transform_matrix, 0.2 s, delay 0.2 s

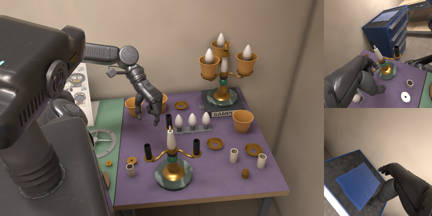R 337 -517 511, 0 0 -100, 100 0 0, 96, tips 15 -12 123, 21 106 124, 4 106 125, -13 107 122, -28 104 102. L 256 378 206, -22 -18 -96, -58 81 -2, 34, tips 15 -13 124, 15 -81 126, 7 -43 74, -10 -41 66, -22 -40 59. Base. Camera 91 -308 811, 24 74 -62, 93 -37 -8
right matrix: -0.001 1.000 0.005 0.337 1.000 0.001 0.001 -0.517 0.001 0.005 -1.000 0.511; gripper: 0.096; thumb: 0.015 -0.012 0.123; index: 0.021 0.106 0.124; middle: 0.004 0.106 0.125; ring: -0.013 0.107 0.122; little: -0.028 0.104 0.102
left matrix: -0.784 -0.581 -0.216 0.256 -0.553 0.813 -0.181 0.378 0.281 -0.022 -0.959 0.206; gripper: 0.034; thumb: 0.015 -0.013 0.124; index: 0.015 -0.081 0.126; middle: 0.007 -0.043 0.074; ring: -0.010 -0.041 0.066; little: -0.022 -0.040 0.059
base: 0.000 0.000 0.000

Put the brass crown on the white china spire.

right matrix: 0.000 1.000 0.004 0.337 1.000 0.000 0.001 -0.518 0.001 0.004 -1.000 0.511
left matrix: -0.889 -0.418 -0.185 0.200 -0.407 0.908 -0.096 0.391 0.209 -0.010 -0.978 0.123; thumb: 0.015 -0.014 0.124; index: 0.015 -0.080 0.126; little: -0.022 -0.039 0.060
